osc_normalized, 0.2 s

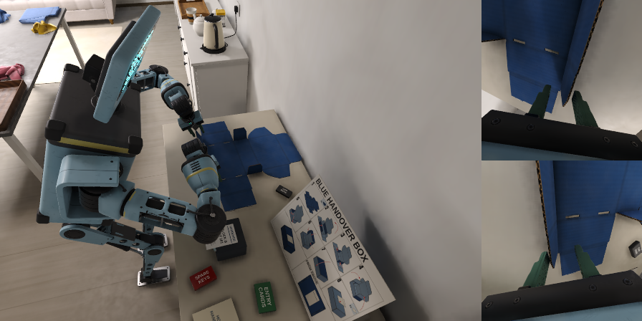R 426 -95 62, 31 -11 -94, 93 22 29, 47. L 407 237 58, 29 12 -95, -95 -3 -30, 40. Base. Camera 335 -793 997, 19 63 -75, 97 -25 3

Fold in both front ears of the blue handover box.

[0.000, 0.000, 0.000, 0.000, 0.000, 0.000, 0.26, 0.000, 0.000, 0.000, 0.000, 0.000, 0.000, 0.39, 0.000, 0.000, 0.000]
